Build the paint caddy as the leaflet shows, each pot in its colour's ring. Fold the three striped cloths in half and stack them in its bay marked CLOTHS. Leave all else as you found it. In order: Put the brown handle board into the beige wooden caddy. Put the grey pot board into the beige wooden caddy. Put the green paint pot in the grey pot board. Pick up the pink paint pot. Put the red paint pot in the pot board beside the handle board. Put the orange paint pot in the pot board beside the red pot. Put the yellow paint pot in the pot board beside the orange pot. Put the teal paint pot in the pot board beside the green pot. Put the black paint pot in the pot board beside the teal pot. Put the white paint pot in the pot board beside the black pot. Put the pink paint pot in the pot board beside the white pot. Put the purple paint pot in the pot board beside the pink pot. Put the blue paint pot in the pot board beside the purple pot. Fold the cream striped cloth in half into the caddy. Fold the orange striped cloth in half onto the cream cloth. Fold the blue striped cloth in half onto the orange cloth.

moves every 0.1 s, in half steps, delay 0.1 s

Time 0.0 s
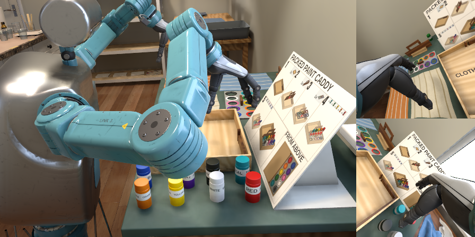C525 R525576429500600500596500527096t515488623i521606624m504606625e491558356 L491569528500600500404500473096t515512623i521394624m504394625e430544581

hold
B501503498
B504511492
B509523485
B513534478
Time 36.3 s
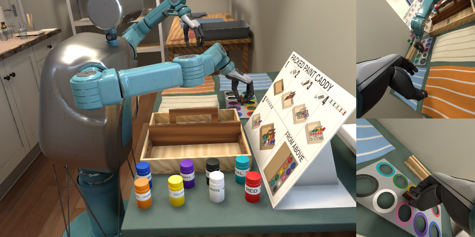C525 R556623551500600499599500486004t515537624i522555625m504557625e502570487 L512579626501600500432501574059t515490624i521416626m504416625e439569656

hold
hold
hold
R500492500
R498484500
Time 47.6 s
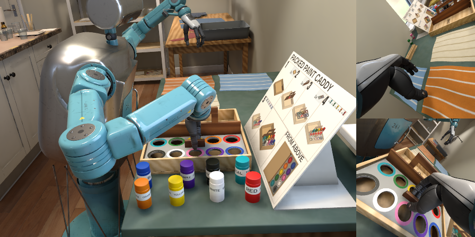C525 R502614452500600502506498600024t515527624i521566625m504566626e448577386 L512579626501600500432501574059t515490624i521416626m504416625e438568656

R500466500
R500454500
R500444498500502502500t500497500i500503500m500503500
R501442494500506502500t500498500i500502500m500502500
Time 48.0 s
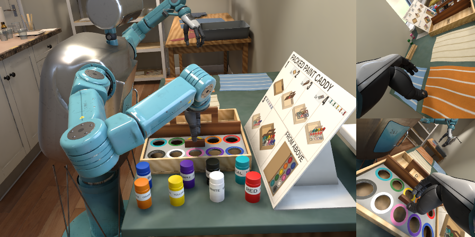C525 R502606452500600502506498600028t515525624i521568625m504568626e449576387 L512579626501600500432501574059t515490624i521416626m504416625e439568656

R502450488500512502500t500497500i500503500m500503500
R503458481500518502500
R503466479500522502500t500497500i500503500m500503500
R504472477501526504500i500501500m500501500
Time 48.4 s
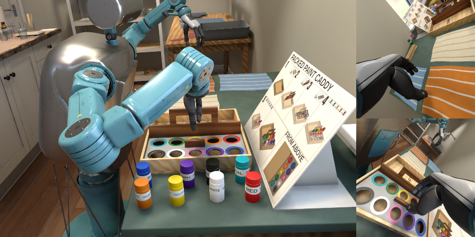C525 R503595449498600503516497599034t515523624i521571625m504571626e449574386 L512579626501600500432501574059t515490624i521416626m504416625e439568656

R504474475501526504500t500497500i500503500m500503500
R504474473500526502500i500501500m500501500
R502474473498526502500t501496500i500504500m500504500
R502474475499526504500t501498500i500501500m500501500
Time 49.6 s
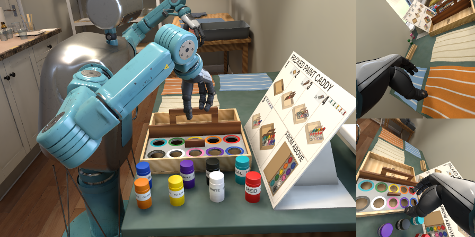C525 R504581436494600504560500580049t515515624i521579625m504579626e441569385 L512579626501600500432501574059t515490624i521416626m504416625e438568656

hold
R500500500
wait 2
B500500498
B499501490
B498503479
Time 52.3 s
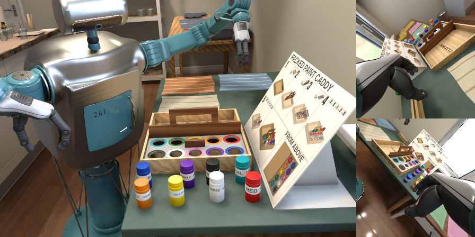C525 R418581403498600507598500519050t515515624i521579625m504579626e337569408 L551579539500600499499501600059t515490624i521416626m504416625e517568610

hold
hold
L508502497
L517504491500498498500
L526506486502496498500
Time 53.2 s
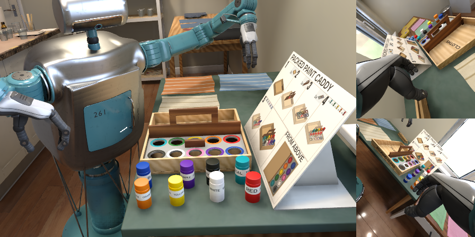C525 R418581403498600507598500519050t515515624i521579625m504579626e337569408 L559580534502600500495500600059t515490624i521416626m504416625e521567606

L563512467501490494500
L565512465501490494500
L565512465501488494500t500499500
L565514465501488494500i500501500
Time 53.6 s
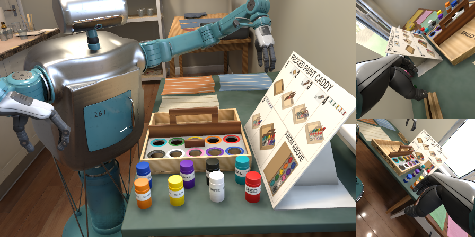C525 R418581403498600507598500519050t515515624i521579625m504579626e337569408 L573583527505600501488500599059t515490624i521416626m504416625e527566597

L565514467501490494500
L565512465501490494500m500501500
L565512465501490494500m499500500e520490450
L563512465501488494500m500501500
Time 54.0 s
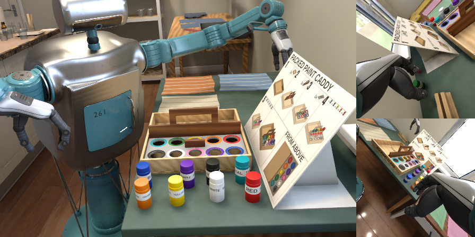C525 R418581403498600507598500519050t515515624i521579625m504579626e337569408 L587586520508600502480499598057t515489624i521417626m504417625e533566587

L563512467501488494500
L560520468501490494500i500501500
L552530469501494494500
L538542473499496496500
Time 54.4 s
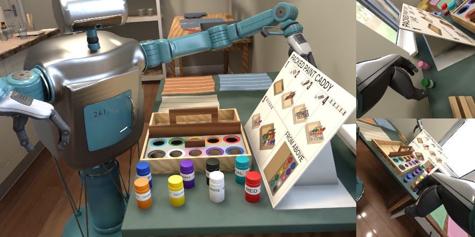C525 R418581403498600507598500519050t515515624i521579625m504579626e337569408 L601589513512599504472499596057t515489624i521417626m504417625e537564574

L529548479500496498500
L520548485
L512544486
L509534490
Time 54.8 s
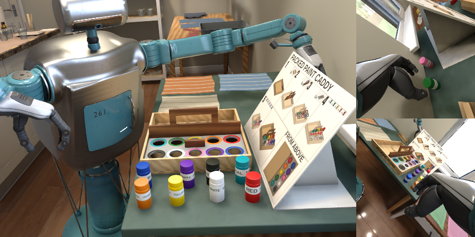C525 R418581403498600507598500519050t515515624i521579625m504579626e337569408 L608599508513599504470500595057t515489624i521418626m504417625e539567567

L505522495
L502510498
hold
hold
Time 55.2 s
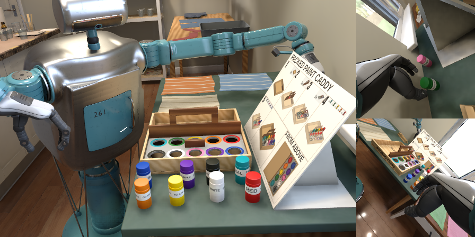C525 R418581403498600507598500519050t515515624i521579625m504579626e337569408 L609604507513599504470500595057t515489624i521418626m504417625e539569566

L500504500
L500508500t500498500i500501500m500502500
L500512500t501496500i500503500m500501500
L500518500t500498500i500502500m500502500
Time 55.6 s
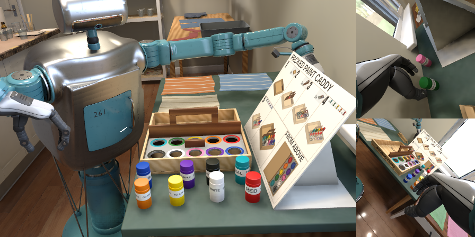C525 R418581403498600507598500519050t515515624i521579625m504579626e337569408 L609605507513599504470500595055t515489624i521418626m504418625e539570566

L500524500t500497500i500502500
L498526500t500493499i500505499m500504499
L500524500t500499500i500501500m500501500
L500520500t500495500i500504500m500502500
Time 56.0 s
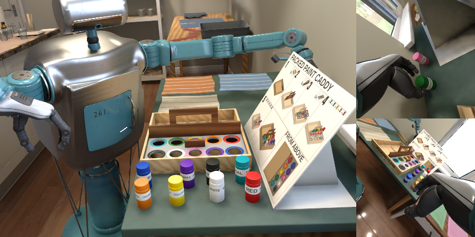C525 R418581403498600507598500519050t515515624i521579625m504579626e337569408 L609610507513599504470500595049t515485624i521421625m504420625e539572567

L500516500t500502500i500499500
L500510500
L500506500500502498500
hold
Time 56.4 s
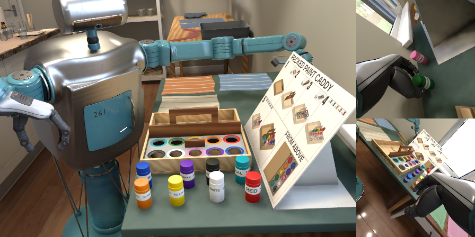C525 R418581403498600507598500519050t515515624i521579625m504579626e337569408 L609613507513599504470500595047t515484624i521422625m504422625e539573567

L500500500500500500500
hold
Lt500495500i500505500m500505500
hold
hold
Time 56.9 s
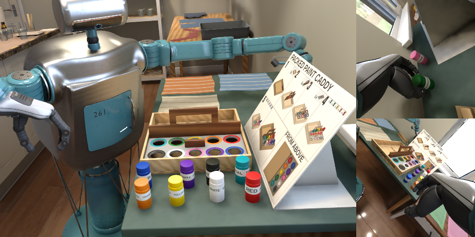C525 R418581403498600507598500519050t515515624i521579625m504579626e337569408 L609613507514599504470500595043t515483624i521424625m504424625e539573568

Lt500496500i500504500m500505500
Li500504500
Lt500497500i500504500m500504500
Lt500496500i500504500m500504500
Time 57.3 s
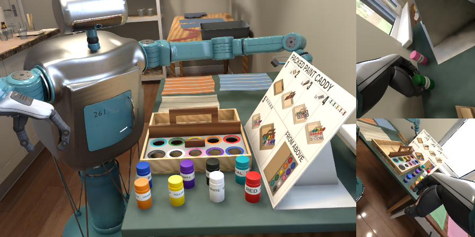C525 R418581403498600507598500519050t515515624i521579625m504579626e337569408 L609613507514599504470500595035t515479624i521429625m504429625e539573568

Lt500501500i500504500m500504500
Li500499500m500502500
Lt500494499i500502499
Lt501486497i499506498m500501499
Lt501484497i499508498m500502499
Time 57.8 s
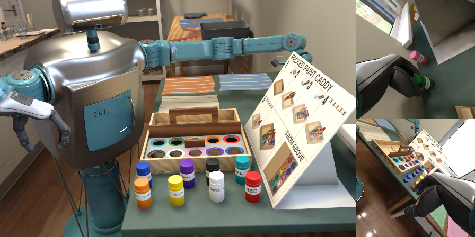C525 R418581403498600507598500519050t515515624i521579625m504579626e337569408 L609613507514599504470500595031t515478624i521432625m504432625e539573568

Lt501487498m500504499
Li500508498
Lt501487497i500509498m500505498
hold
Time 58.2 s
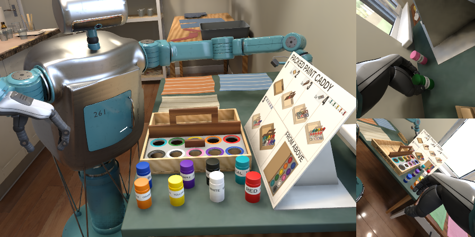C525 R418581403498600507598500519050t515515624i521579625m504579626e337569408 L609613507514599504470500595029t515476624i521432625m504432625e539573568

hold
L500490500t501486497
L500480500e498484502
L500466500i499509498
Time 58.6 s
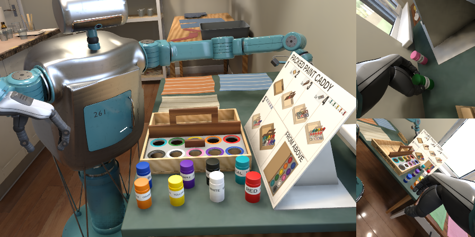C525 R418581403498600507598500519050t515515624i521579625m504579626e337569408 L609613507514599504470500595029t515476624i521432625m504432625e539573567

L500456502
L496446503
L489440508
L475440520
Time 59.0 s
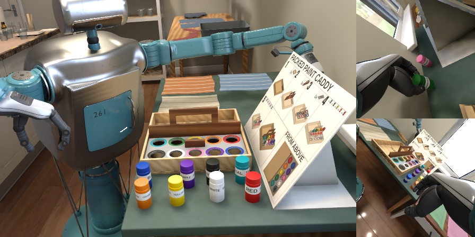C525 R418581403498600507598500519050t515515624i521579625m504579626e337569408 L608602507514599504470500595029t515476624i521432625m504432625e539569567

L459444535
L443450548
L434456552500500502500
L427462547
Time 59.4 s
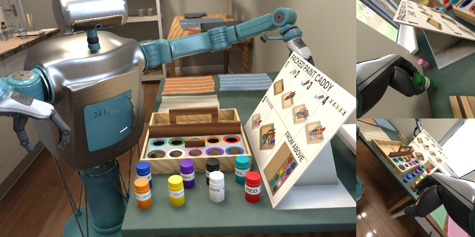C525 R418581403498600507598500519050t515515624i521579625m504579626e337569408 L599591515514599504470500595029t515476624i521432625m504432625e537566578

L421468539500502502500
L416472530500504502500
L412472521
L407474513500504502500t500486497
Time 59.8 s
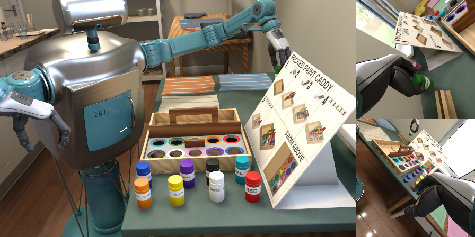C525 R418581403498600507598500519050t515515624i521579625m504579626e337569408 L582584523514599504471500596029t515476624i521432625m504432625e530566593

L404476510498506500500
L404478510498506502500
L406478506500506502500
L410480497500506502500
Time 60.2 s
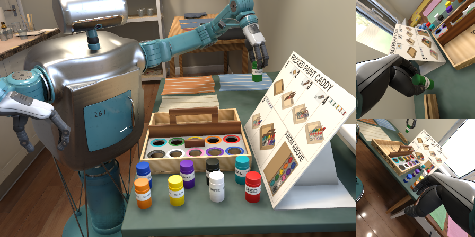C525 R418581403498600507598500519050t515515624i521579625m504579626e337569408 L562579525514599503474500597029t515476624i521432625m504432625e524567602

L413484488
L415486478500502502500
L420488469
L424490456
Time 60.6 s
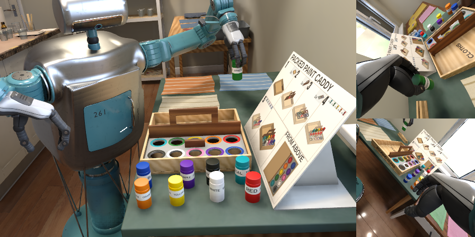C525 R418581403498600507598500519050t515515624i521579625m504579626e337569408 L543576522514599503477500597029t515476624i521432625m504432625e522566604

Re500500498 L426492447e528480459
L431494437e529472444
L432496432500498500500
L433498428
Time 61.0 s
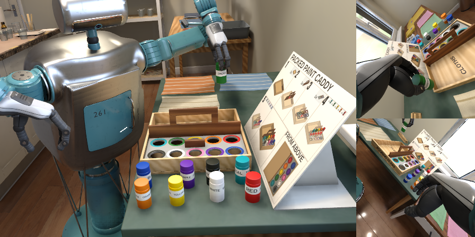C525 R418581403498600507598500519050t515515624i521579625m504579626e337569408 L528574510514599504477500597029t515476624i521432625m504432625e528562595

L433498428498498502500
L433498428498498502500
L434498430500498500500
L436498430500496500500
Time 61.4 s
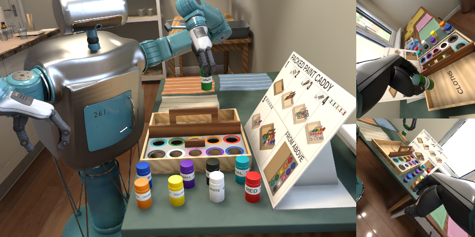C525 R418581403498600507598500519050t515515624i521579625m504579626e337569408 L514574494513599504475500597029t515476624i521432625m504432625e535555577

L440498431498492500500e500460401
L444498432498486500500e490456402
L450500433498480500500e481460400
L457502434498474500500e474462403
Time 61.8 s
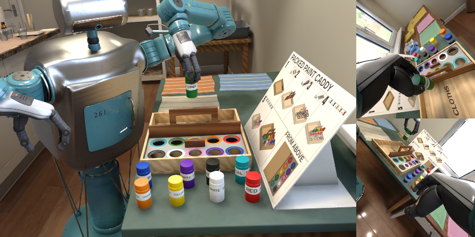C525 R418581403498600507598500519050t515515624i521579625m504579626e337569408 L501574480513599505467500594029t515476624i521432625m504432625e536546555

L461502436500470500500e466462406
L463502437500468500500
L465504439498468500500
L471510450498468500500e455468437
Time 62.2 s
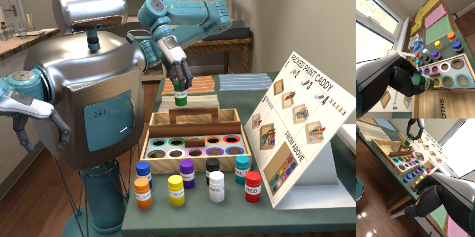C525 R418581403498600507598500519050t515515624i521579625m504579626e337569408 L494574467512599508450499586029t515476624i521432625m504432625e529538534

L478516463500466500500e454462453
L487524480500466500500e463466472
L497534492498466500500e468474479
L502538502498468500500e477484484
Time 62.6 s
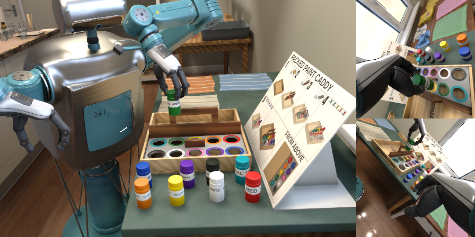C525 R418581403498600507598500519050t515515624i521579625m504579626e337569408 L489578459510599510430499571029t515476624i521432625m504432625e520532523

L501536504500468500500e476488480
L499538504500468500500e475486482
L501538504500468500500e479492481
L501538504500472500500
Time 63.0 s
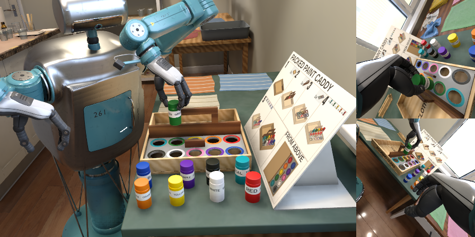C525 R418581403498600507598500519050t515515624i521579625m504579626e337569408 L489587460507599512413500549029t515476624i521432625m504432625e515528519

L501540504500476500500
L501542504500482498500
L501542504500486498500
L501534504500490500500
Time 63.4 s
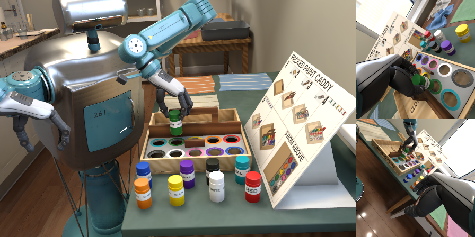C525 R418581403498600507598500519050t515515624i521579625m504579626e337569408 L489595461505599513406500535029t515476624i521432625m504432625e513530514

L501524504500492500500
L500512502
hold
hold
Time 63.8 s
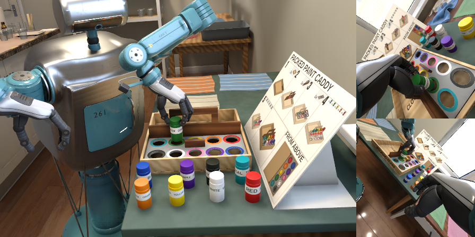C525 R418581403498600507598500519050t515515624i521579625m504579626e337569408 L489600461505599513405501530029t515476624i521432625m504432625e513533512

L500500500
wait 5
L498500500498500500500
L498502500496500499500
L498504500
L500506500498500500500
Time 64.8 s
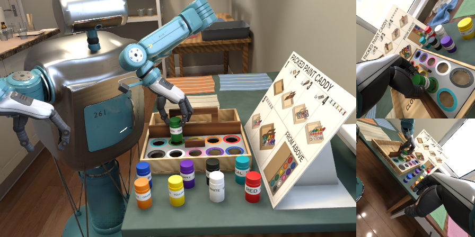C525 R418581403498600507598500519050t515515624i521579625m504579626e337569408 L489600461505599512405501530029t515476624i521432625m504432625e513533512

L500510500
L500510500
L500510500
L500512500
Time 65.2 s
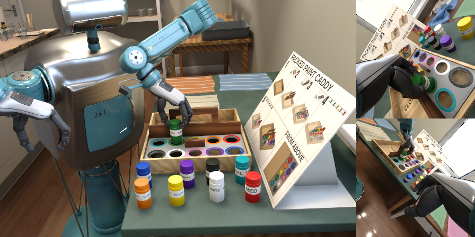C525 R418581403498600507598500519050t515515624i521579625m504579626e337569408 L489602461505599511405501530029t515476624i521432625m504432625e513534511

L500512500
L500512500
L500512500
L500512500
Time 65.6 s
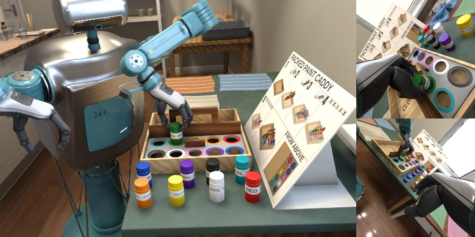C525 R418581403498600507598500519050t515515624i521579625m504579626e337569408 L489605461505599511405501530029t515476624i521432625m504432625e514535510

L500510500
L500510500
L500510500
L500512500
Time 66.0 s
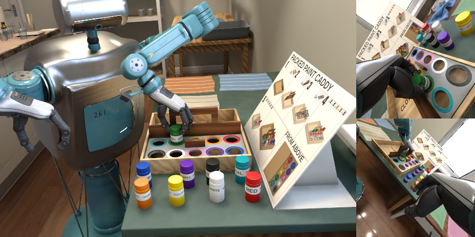C525 R418581403498600507598500519050t515515624i521579625m504579626e337569408 L489607461505599511405501530029t515476624i521432625m504432625e514537510

L500512500
L500510500
L500510500
L500510500t499486497i500510498
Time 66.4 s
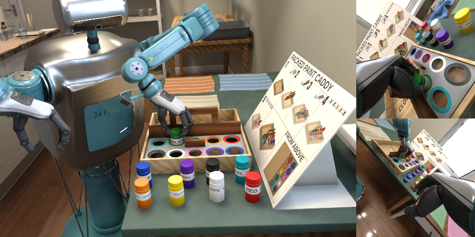C525 R418581403498600507598500519050t515515624i521579625m504579626e337569408 L489610461505599511405501530029t515476624i521432625m504432625e514538509

L500508500
L500508500
L500500500
hold
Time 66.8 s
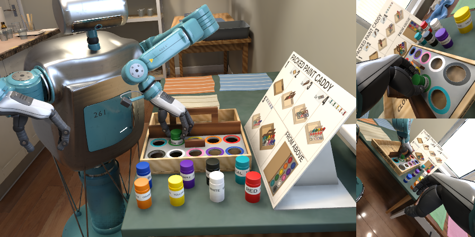C525 R418581403498600507598500519050t515515624i521579625m504579626e337569408 L489611461505599510405502530029t513476624i521432625m504432625e514539508

Lt502485496m500505499
hold
hold
hold
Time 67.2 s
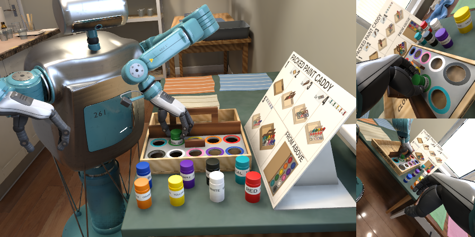C525 R418581403498600507598500519050t515515624i521579625m504579626e337569408 L489611461505599511405501530029t513476624i521432625m504432625e514539508

Lt501492499i500505499m500503500
Lt500499500i500501500m500501500
Lt500501500i500499500m500499500
Lt500501500i500498500m500498500
Lt500502500i500498500m500497500
Lt500502500i500497500m500497500
Lt501505500i500494500m500495500
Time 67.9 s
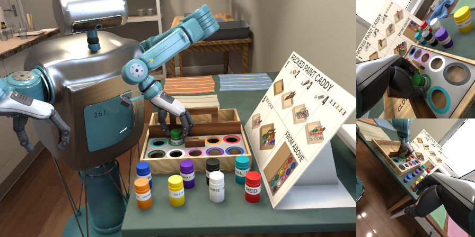C525 R418581403498600507598500519050t515515624i521579625m504579626e337569408 L489611461505599511405501530033t513478624i521430625m503430626e514539508

Lt501503500
Lt501502500
Lt501500500
Lm501499500
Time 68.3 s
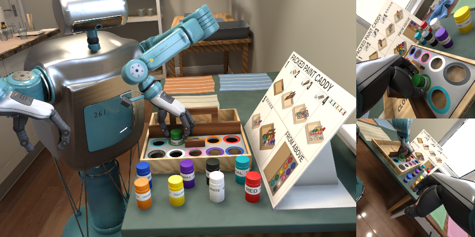C525 R418581403498600507598500519050t515515624i521579625m504579626e337569408 L489611461505599511405501530042t515482624i521424625m504424626e514539508

Lt501500500
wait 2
L500490500
L500480500
L500468500
L500458500
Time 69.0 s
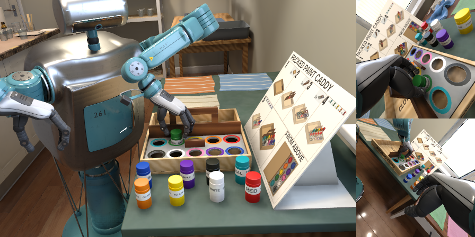C525 R418581403498600507598500519050t515515624i521579625m504579626e337569408 L489610461505599511405501530043t515482624i521424625m504424626e514538509

L500450500500504500500
L500448500502508500500
L502452502502518500500
L504458499502526500500
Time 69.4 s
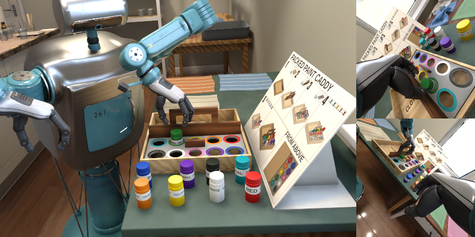C525 R418581403498600507598500519050t515515624i521579625m504579626e337569408 L489599461505599511405501533043t515482624i521424625m504424626e514533513

L504462499502532500500
L504462499502534500500
L504460501502534500500e514486536
L505462503502532500500e514486538
